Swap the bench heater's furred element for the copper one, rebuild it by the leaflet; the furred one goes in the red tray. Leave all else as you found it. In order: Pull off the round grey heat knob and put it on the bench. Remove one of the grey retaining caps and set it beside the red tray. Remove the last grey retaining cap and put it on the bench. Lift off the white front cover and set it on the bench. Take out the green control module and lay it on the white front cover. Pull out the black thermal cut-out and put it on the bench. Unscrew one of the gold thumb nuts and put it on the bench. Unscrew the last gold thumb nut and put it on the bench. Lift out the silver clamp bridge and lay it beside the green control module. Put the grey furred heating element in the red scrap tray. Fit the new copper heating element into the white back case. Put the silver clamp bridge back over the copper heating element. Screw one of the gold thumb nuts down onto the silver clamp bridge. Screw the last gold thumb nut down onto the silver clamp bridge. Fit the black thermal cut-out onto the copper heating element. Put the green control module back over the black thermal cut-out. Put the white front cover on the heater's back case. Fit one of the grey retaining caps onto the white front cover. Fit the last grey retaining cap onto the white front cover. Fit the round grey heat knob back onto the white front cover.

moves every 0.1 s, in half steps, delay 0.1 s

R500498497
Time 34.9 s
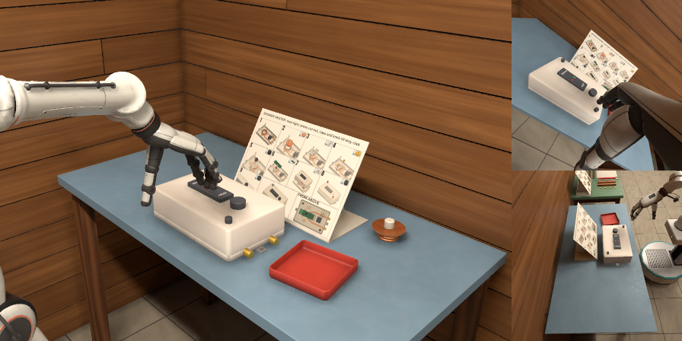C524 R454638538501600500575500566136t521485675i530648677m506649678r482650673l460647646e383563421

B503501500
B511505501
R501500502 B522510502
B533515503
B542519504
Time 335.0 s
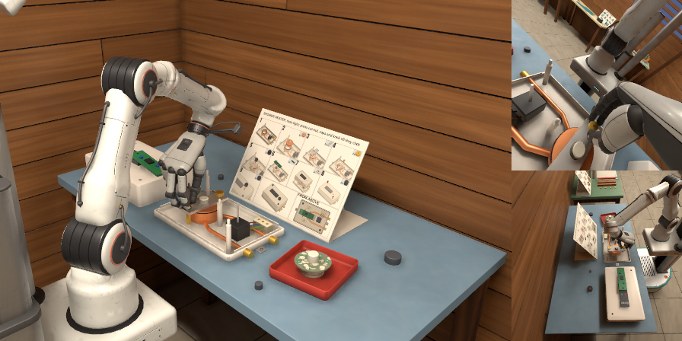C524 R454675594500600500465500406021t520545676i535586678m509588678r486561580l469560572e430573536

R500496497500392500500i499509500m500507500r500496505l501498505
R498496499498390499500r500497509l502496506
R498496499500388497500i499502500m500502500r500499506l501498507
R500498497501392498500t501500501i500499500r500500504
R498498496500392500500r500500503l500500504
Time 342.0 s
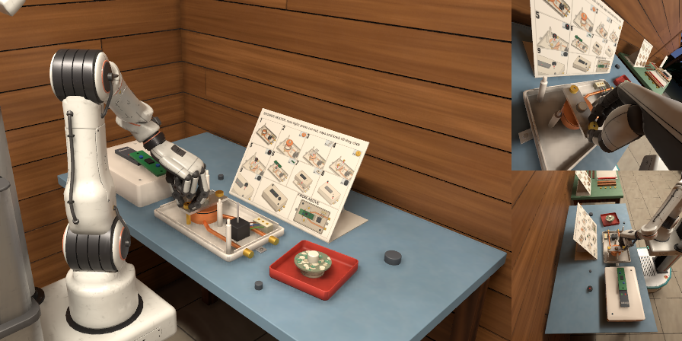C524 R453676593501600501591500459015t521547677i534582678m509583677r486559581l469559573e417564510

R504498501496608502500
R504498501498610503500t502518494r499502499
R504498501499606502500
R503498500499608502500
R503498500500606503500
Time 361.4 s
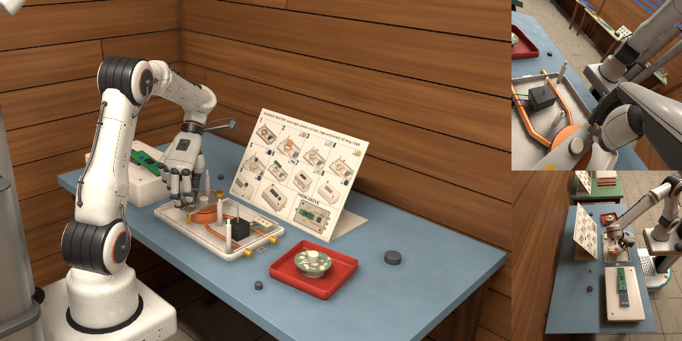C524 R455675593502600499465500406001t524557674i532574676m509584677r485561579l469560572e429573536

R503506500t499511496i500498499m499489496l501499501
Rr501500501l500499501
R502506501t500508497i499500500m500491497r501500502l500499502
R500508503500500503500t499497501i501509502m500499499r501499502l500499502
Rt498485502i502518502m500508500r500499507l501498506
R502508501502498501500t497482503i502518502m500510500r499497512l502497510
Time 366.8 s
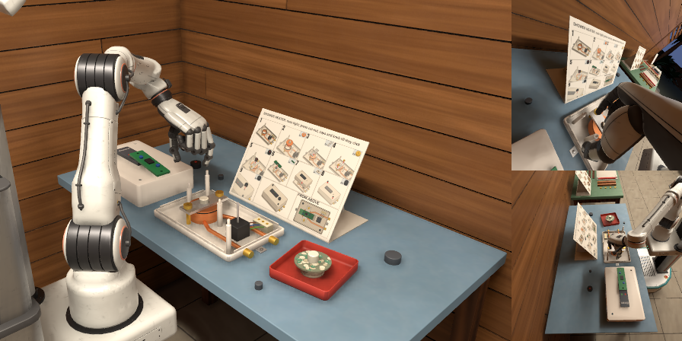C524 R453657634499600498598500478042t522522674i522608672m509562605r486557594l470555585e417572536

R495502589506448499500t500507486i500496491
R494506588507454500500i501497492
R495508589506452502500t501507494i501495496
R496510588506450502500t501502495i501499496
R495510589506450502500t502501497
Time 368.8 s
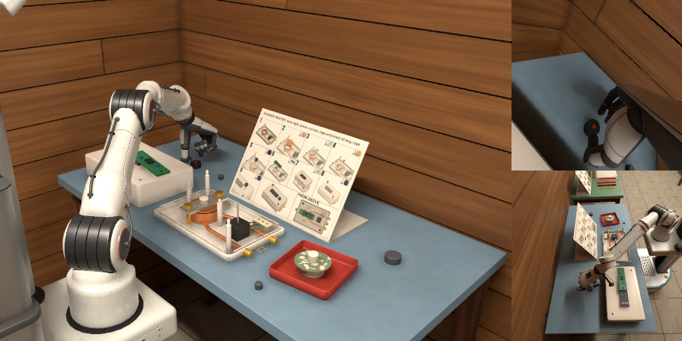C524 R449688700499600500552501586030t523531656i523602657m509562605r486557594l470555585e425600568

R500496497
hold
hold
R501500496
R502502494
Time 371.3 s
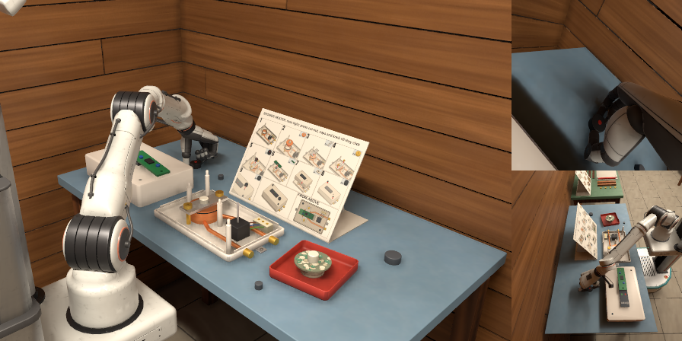C524 R449695699499600500552500585019t524538655i524594657m509562605r486557594l470555585e425602569

Rt500505498i501494498m500500497r500500497l500501497
Rt501510496i502490495m500499495r500500496l501500496
Rt502513495i502488494r500500496l501501496
Rm500500495r500500496l501501496
Rt501513496i501487496m500500495r500500496l501501496
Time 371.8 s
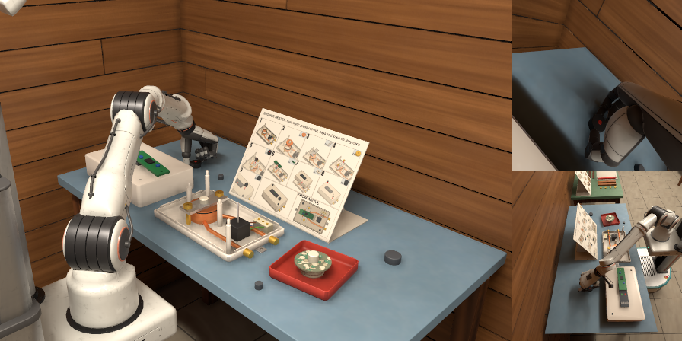C524 R449695699499600500552500585017t524539654i525593655m509561600r486557589l470556580e425602569

Rr500501496
Ri502487496m500500496r500501496l500501497
Rm500500496r500501496l500501497
hold
Rm500501496r500501496l500501497
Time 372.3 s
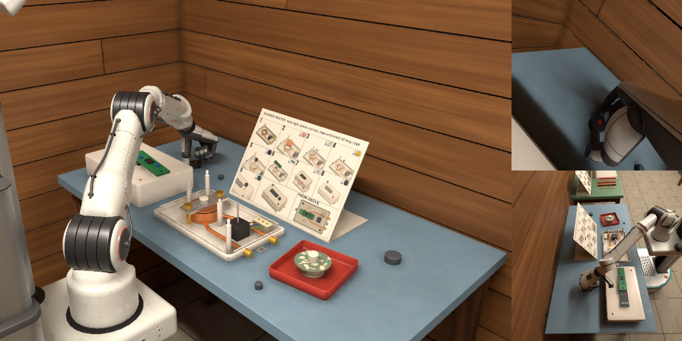C524 R449695699499600500552500585017t524539654i524593656m509561593r486558583l470558575e425602569

R498496496
hold
Rm500502498r499502499l500501499
hold
hold
R500490497
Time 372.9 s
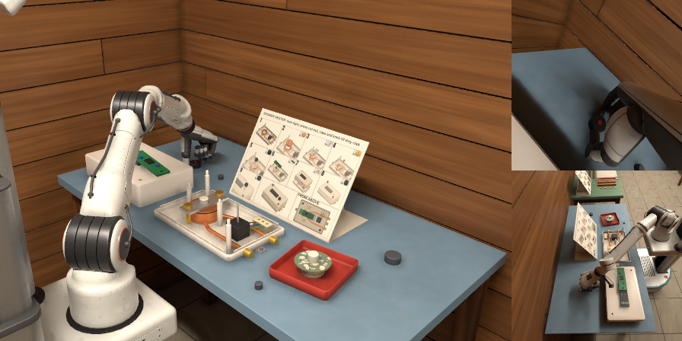C524 R449695699499600500552500585019t524539654i524593656m509564589r486560580l469560572e425601569

R501482496
R500464493
R502446484500502500500
R504422468501510498500
R506410452498516499500
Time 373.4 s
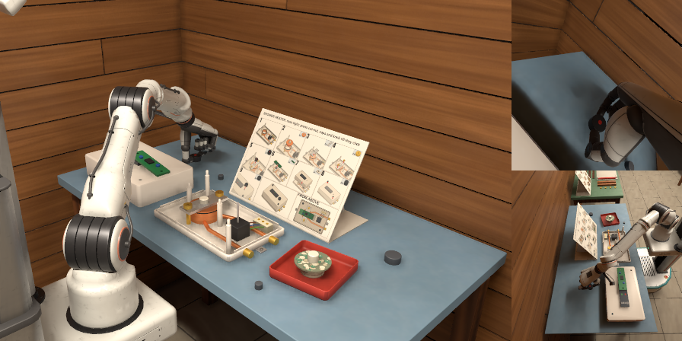C524 R450684696500600501555499584019t524539654i524593656m509564589r486560580l469560572e424595564

R508412430498520499500
R510430410498524499500
R515448394497532500500
R517460385497538500500
R517470382496538499500
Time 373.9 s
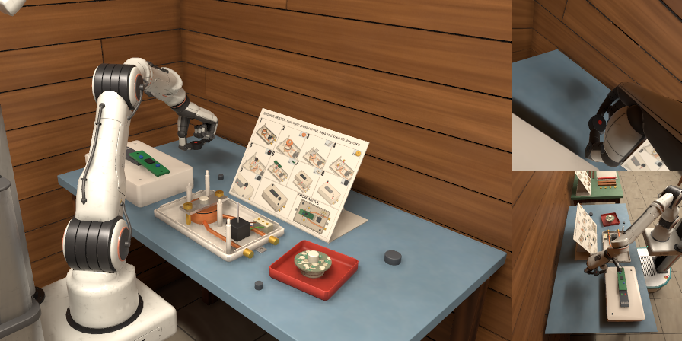C524 R453666672500600502575498566018t524539654i524593656m509564589r486560580l469560572e421577544

R517474378496538499500
R517478378496538499500
R517484378494538501500
R519490379493538500500
R520496377493538500500
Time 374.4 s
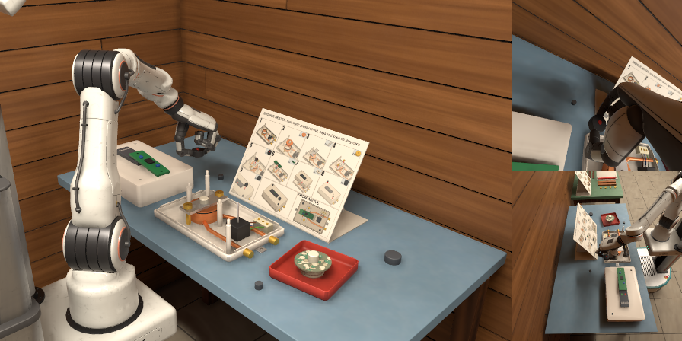C524 R458661639500600502593499536018t524539654i524593656m509564589r486560580l469560572e419567523

R519500376496540499500
R517502378496540499500
R516512389494538501500
R515528404494536501500
R511546433496522499500
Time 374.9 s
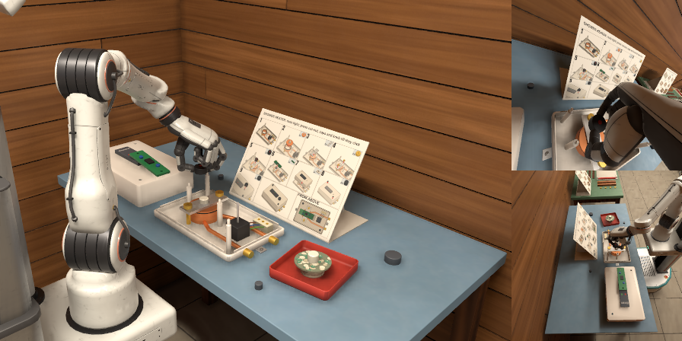C524 R463664609500600502600500501018t524539654i524593656m509564589r486560580l469560572e417563506

R507556460496508499500
R504552481
R502538491
R501520496
hold
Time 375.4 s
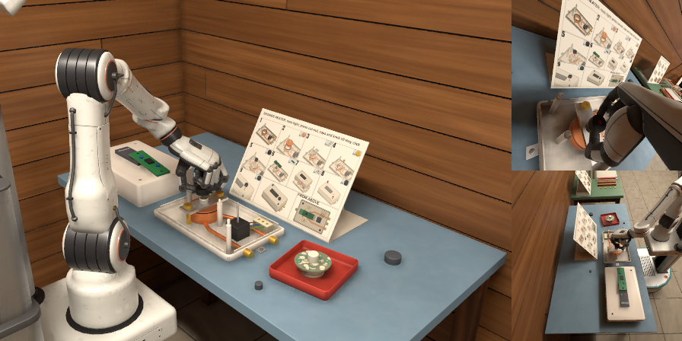C524 R464675604501600500600499498018t524539654i524593656m509564589r486560580l469560572e418563508

R500498497
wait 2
R501498498
hold
R503500500
hold
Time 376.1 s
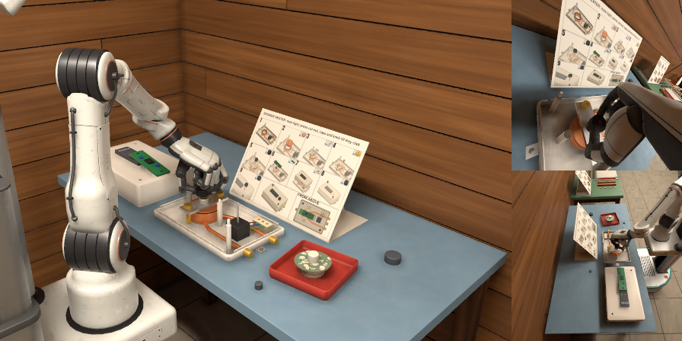C524 R464675604501600500600499498018t524539654i524593656m509564589r486560580l469560572e418563509

hold
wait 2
R504502495
R504506495
R502508497
R502508497t502513496r500501499
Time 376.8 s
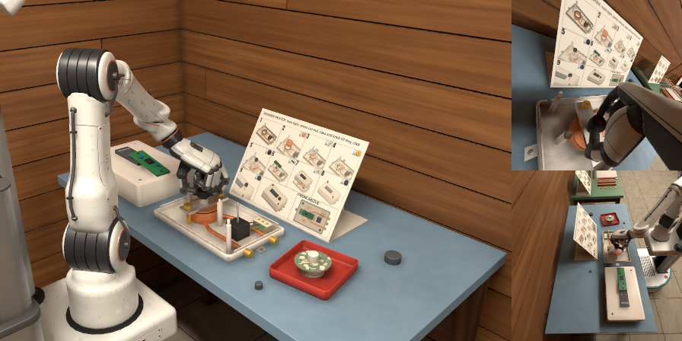C524 R464677603501600500600499498018t524539654i524593656m509564589r486560580l469560572e418563509

R501508496
R500510497
R498510499
R501508498
R501508498
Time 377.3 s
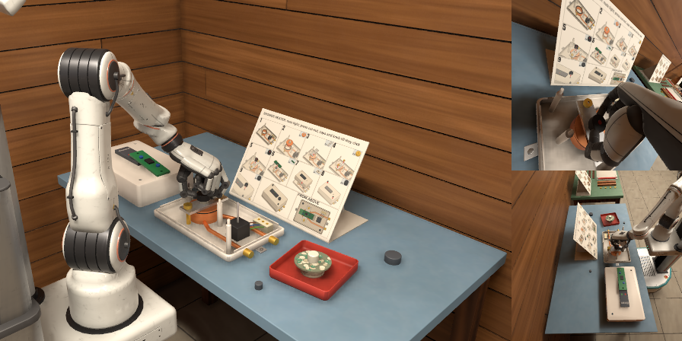C524 R464680603501600500600499498019t524539654i524593656m509564589r486561579l469560572e418564510

R501506498
R500502497
hold
hold
R501498498
Rt503519493i504482492m500500501
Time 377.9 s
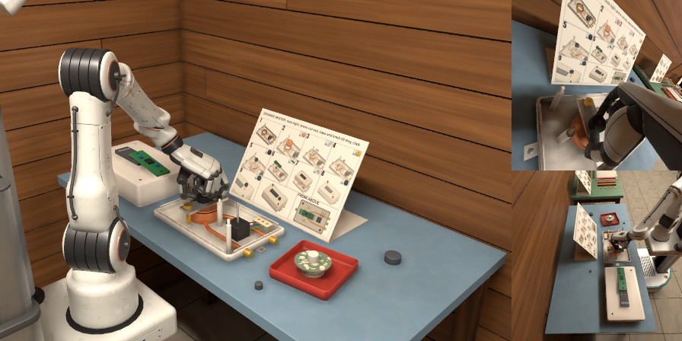C524 R464681603501600500600499498019t524539655i524593656m509564589r486561579l469560572e418564511

Rt503523491i504479490
R501500498t503524490i504477489
R501506498
R501510498m500500499
R500510497
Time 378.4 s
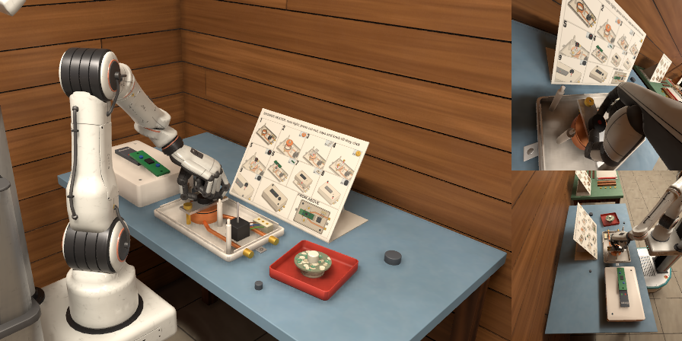C524 R464682603501600500600499498018t524539654i524592656m509564590r486561579l469560572e418564512

R500510497
R500510497499500502500
hold
hold
R500502497
R500498497t502519494i503482493
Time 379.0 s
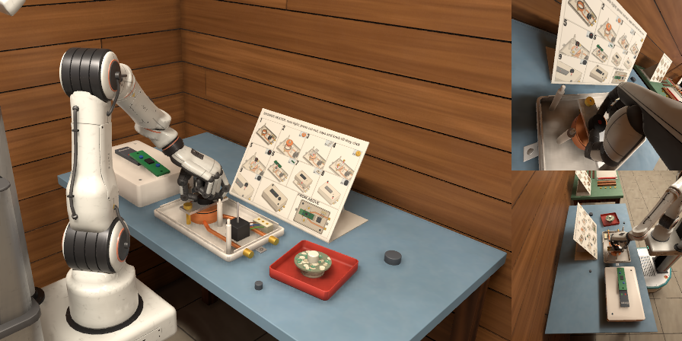C524 R464682603500600500600500498018t524539654i524593656m509564589r486561579l469560572e418564512

Rt501506498i501494498
R500496497t500499500i500501500
Rt500498500
Rt500498500i500501500
Rt500498499i500502499
Rt499495500i499506499m500499503r500499502l500499502
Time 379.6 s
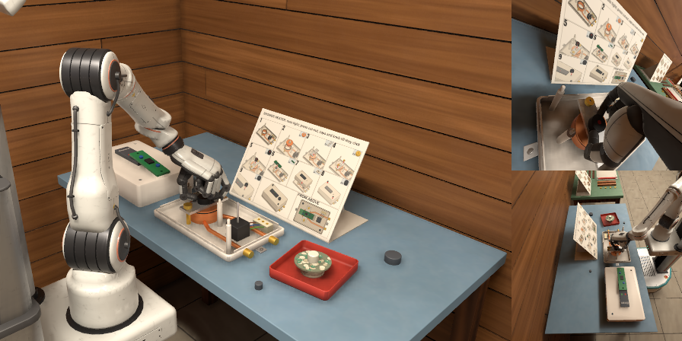C524 R464682603500600500600500498022t525536655i524595656m509564589r486561579l469560572e418564512

Rt498494503i499508501m500499508
Rt499496501i499505501m500499508r500497508l501497507
Rm500500509r500498506l502496506
Rm500499508l501498507
Rm500499507r500500503l501499505
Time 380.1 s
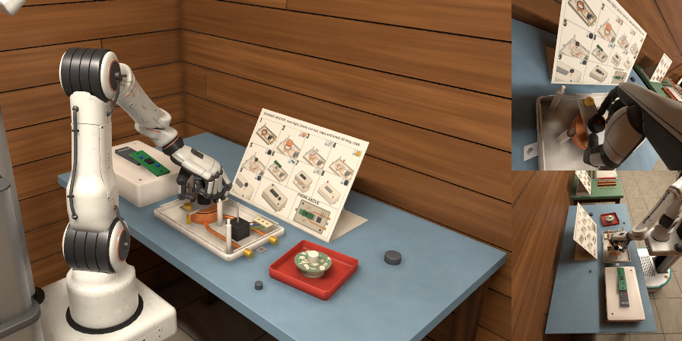C524 R464682603500600500600500498030t524531655i523602657m509563601r486558587l470555580e418564511

Rr500500503l500501504
Rm500500502r500500503l501500503
Rr500500503
R500496497r500500503
R500492497
R500478500r500499502
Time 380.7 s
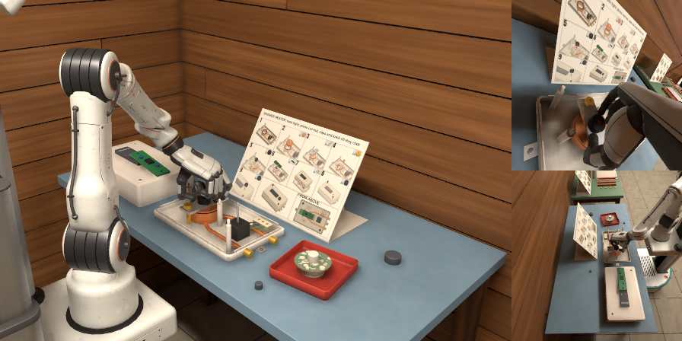C524 R464681603500600500600500498030t523531655i523602657m509562605r486558592l470555584e418564511

R500462500
R501442498
R500426497
R501418498
R501426498
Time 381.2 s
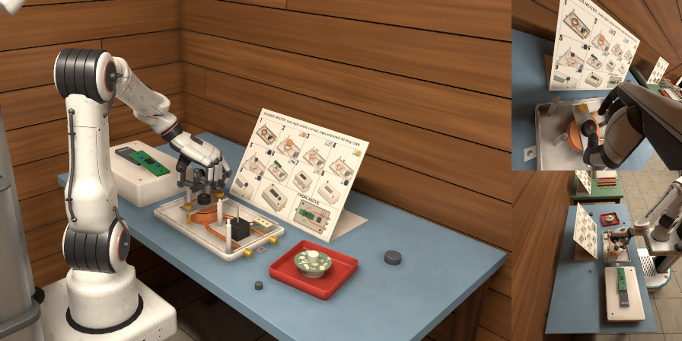C524 R464667603500600500600500497030t523531655i523602657m509562605r486557594l470555584e417563503

R501456498
R501484498
hold
hold
hold
